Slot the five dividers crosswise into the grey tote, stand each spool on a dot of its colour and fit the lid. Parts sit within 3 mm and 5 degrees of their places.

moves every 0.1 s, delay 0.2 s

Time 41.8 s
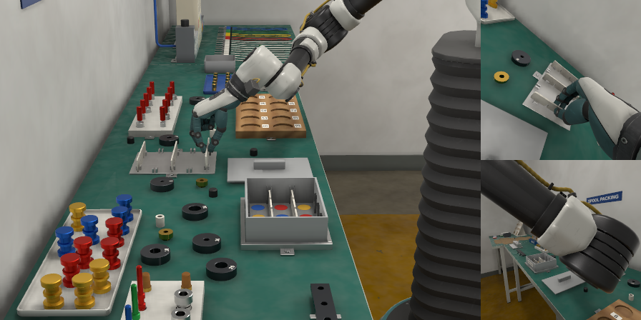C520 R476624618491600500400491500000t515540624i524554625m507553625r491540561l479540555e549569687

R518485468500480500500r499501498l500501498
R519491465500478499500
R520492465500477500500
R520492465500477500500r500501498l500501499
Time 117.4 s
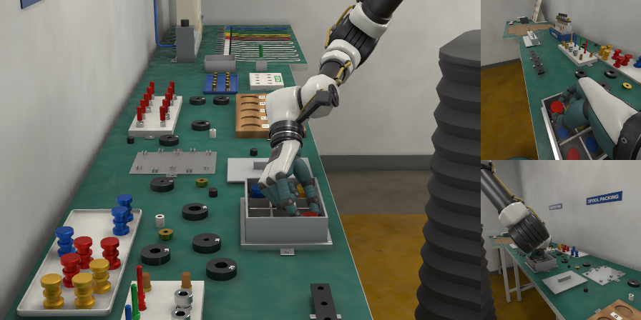C520 R523623522544579458434498425014t516528625i516568625m506545562r490543556l478542551e558567628

Rt500503499i500497499
Rt500499500i500501500
Rt500497500i500502500
hold
Rt500499500i500501500
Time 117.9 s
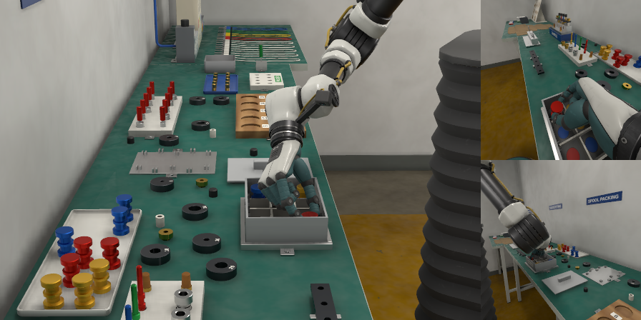C520 R523623522544580459434498425015t516527625i515569625m506545562r490543556l478542551e558567628

Rt500499500
R500498500
R500496500i500501500
R500489499t500498500m500500501
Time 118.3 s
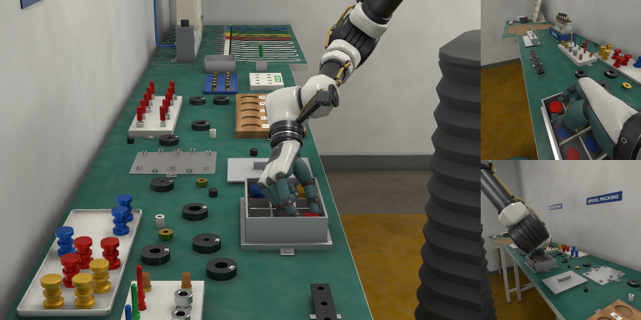C520 R523623522544580459434498425016t516526624i516569625m506545562r490543556l478542551e558567628

R501481498t500498500i500499500m500499505r500499502l500499501
R501475498t499498500m500499506r500498506l501498505
R502475499i499500500m500500506r500498504l500498504
R501482499m500500506r500497504l501498506
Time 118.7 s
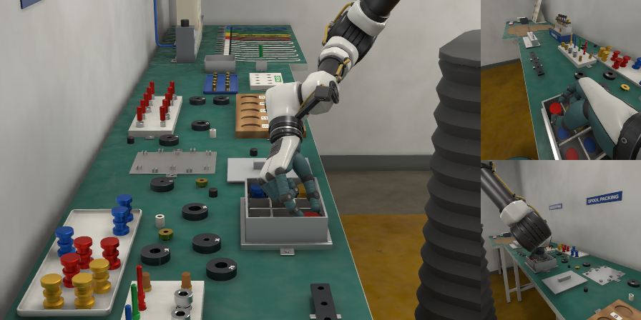C520 R523620522544580459434498425018t516524624i516570625m506545564r490543556l478542551e556565629

Rm500499505r500499505
Rm500499504l501500504
Rl500500502
Rr500500502
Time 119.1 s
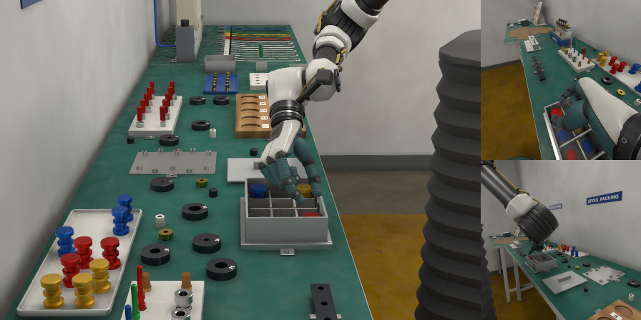C520 R523613522544580459434498425019t515524624i515570625m506544572r490539562l479539557e552560632

Rr500500501 B502501498
B507505493
B515510485
B524516476
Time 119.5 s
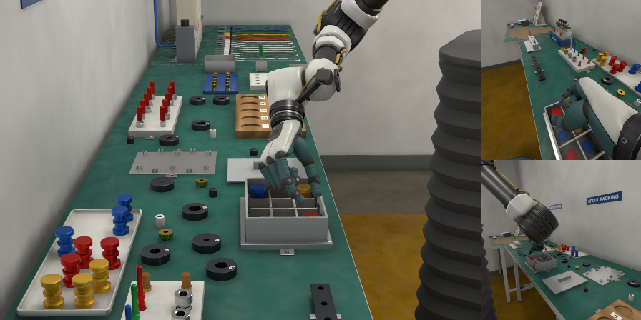C520 R523613522544580458434498425018t515523624i515570625m506543574r490540566l478539559e552560632

B532522469
B539526462
B545530456
B549532452
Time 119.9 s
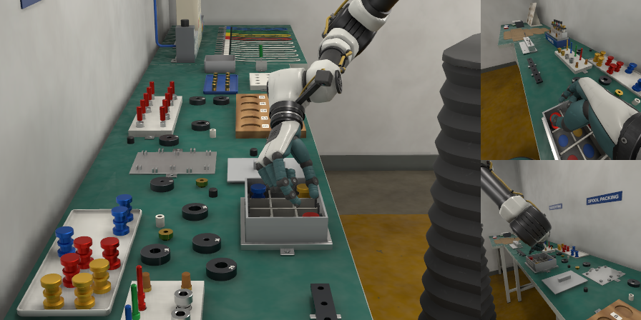C520 R521613519542579456429498429018t515523624i515570625m506543574r490540566l478539559e558561625

B554535448
B556535445
B557536444
B557536445
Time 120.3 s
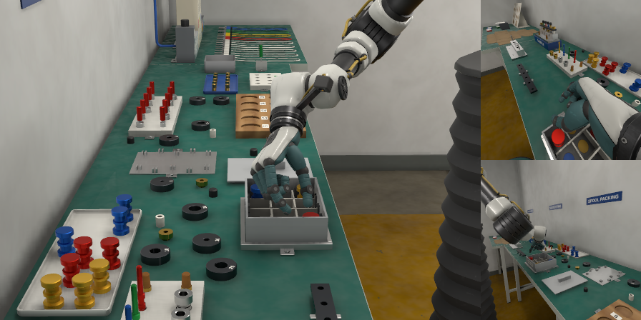C520 R517613510535580451420498440018t515523624i515570625m506543574r490540566l478539559e567561612

B556536446
B552533449
B548531452
B542527458
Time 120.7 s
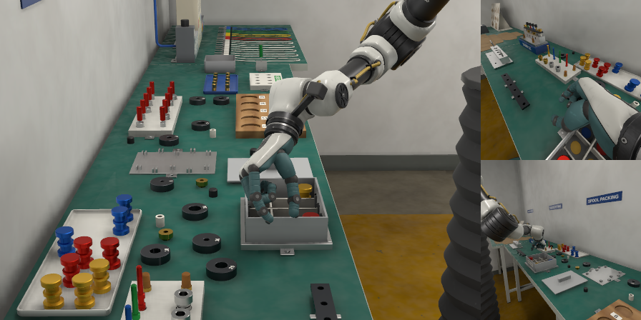C520 R510613501527580446412498453018t515523624i515570625m506543574r490540566l478539559e575560594

B535523465
B529519472
B521514480
B513509488
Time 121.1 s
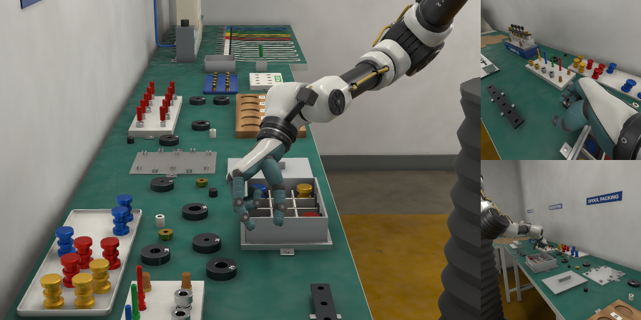C520 R503614495520580443407498464018t515523624i515570625m506543574r490540566l478539559e579560580

hold
hold
hold
hold
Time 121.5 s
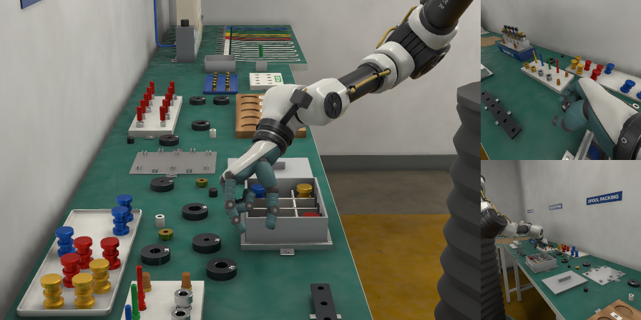C520 R500614493518580442405498468018t515523624i515570625m506543574r490540566l478539559e580560575

hold
hold
hold
hold
